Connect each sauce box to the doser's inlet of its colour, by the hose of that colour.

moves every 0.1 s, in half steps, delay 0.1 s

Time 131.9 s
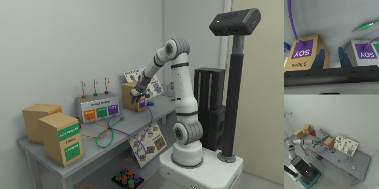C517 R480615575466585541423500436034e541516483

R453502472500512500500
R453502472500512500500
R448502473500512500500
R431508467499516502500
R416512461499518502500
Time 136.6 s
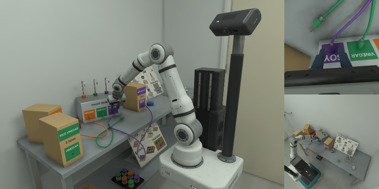C517 R447620564476585547411500454037e523521488

R521508482494530500495
R519518483494530500500
R519520483496532499500
R519518483496532499500
R517518483494530498500
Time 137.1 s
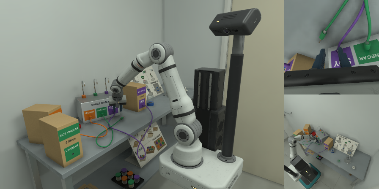C517 R453623558490587548402499482032e522521486

R519518483494530498500
R518522485496530499500
R514534497496522499500
R511546510496514499500
R506548519498508499500
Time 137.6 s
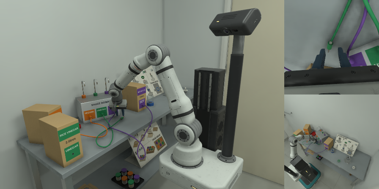C517 R457630556503589545400500506032e518522487

R503542520
R502524511
R501508504
hold
R500500500500500500468
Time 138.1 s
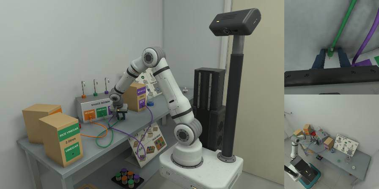C517 R458638559504589545400500509032e514526492

hold
hold
hold
hold
hold
R500494500
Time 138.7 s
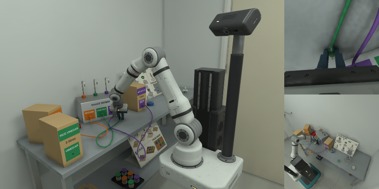C517 R458638559504589545400500509015e514526492

R499470496
R502444488502498501500
R506428466504494499500
R509422444506492500500
R510420429508490501500
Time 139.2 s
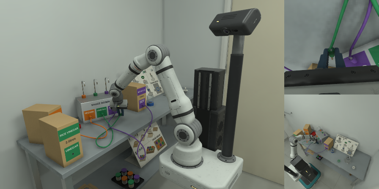C517 R459627556503589546400500507015e520522486

R509424420509488499500
R504434412507486498500
R498444406504482499500
R489456400502478501500
R484466397500476500500
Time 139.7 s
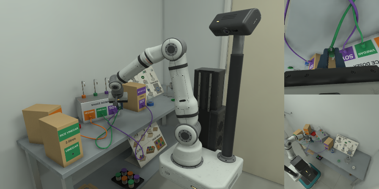C517 R460608533497585553400500494015e538515470

R480474395498476499500
R480476397498476499500
R482480413498480499500
R486486433498486499500
R492494463497492501500
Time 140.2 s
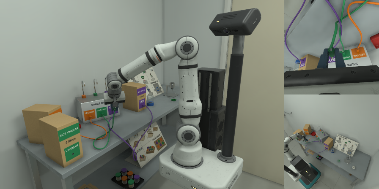C517 R456600507486584552404500473015e549514465

hold
R500500500498498499500
R498500499
hold
hold
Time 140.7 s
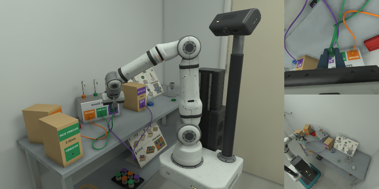C517 R455600502484585551405500469015e550514464

hold
R492504474500490500500
R485508446498480499500
R481510427498474499500
R479510422497472501500
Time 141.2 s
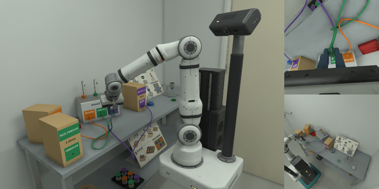C517 R453601494479585549408501460015e550514464

R476510419497470501500
R477512417498470499500
R477514417498470499500
R477516415496470499500
R474520412496472499500
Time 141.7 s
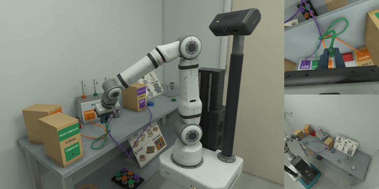C517 R447604472467585541423501436015e549514463

R470524411498476499500
R468530412498480499500
R465536413498484499500
R461542414498488499500
R459548413496490499500
